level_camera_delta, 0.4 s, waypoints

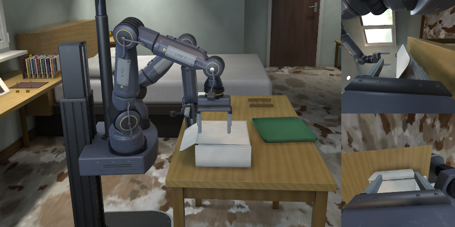R 137 479 1342, 0 100 0, -99 0 12, 90. L 57 561 1661, -12 0 -99, 12 99 -1, 79. Base. Camera 643, -1 30 96, 100 4 0

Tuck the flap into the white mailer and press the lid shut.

R500500500 L500500499500500500462
